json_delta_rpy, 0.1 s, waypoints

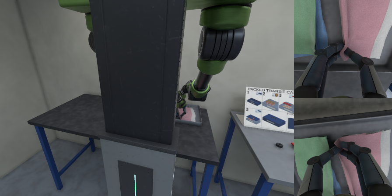R 727 -95 26, 22 2 -98, 0 -100 -2, 0, tips 0 -16 144, 12 1 145, -12 -2 145. L 532 -111 24, 17 -5 -98, 0 -100 5, 0, tips 0 9 146, 12 -5 148, -12 -5 147. Base. Camera -477 -129 577, 89 26 -38, 28 -96 1

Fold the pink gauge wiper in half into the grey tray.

{"right": {"position": {"x": 0.4, "y": 1.9, "z": -0.1}, "rotation": {"roll": 1.5, "pitch": 0.1, "yaw": 0.0}, "grip": 0.16, "thumb": {"thumb_x": 0.0, "thumb_y": -5.6, "thumb_z": 1.5}, "index": {"index_x": 0.0, "index_y": 18.4, "index_z": 2.1}, "middle": {"middle_x": 0.0, "middle_y": 20.3, "middle_z": 1.5}}, "left": {"position": {"x": 0.0, "y": 3.0, "z": 0.2}, "rotation": {"roll": -0.6, "pitch": -0.2, "yaw": -0.5}, "grip": 0.14, "thumb": {"thumb_x": 0.0, "thumb_y": 11.6, "thumb_z": -1.1}, "index": {"index_x": 0.0, "index_y": -14.0, "index_z": -1.1}, "middle": {"middle_x": 0.0, "middle_y": -14.6, "middle_z": -1.1}}, "base": {"forward": 0.0, "left": -0.4, "turn_left": 0.0}}
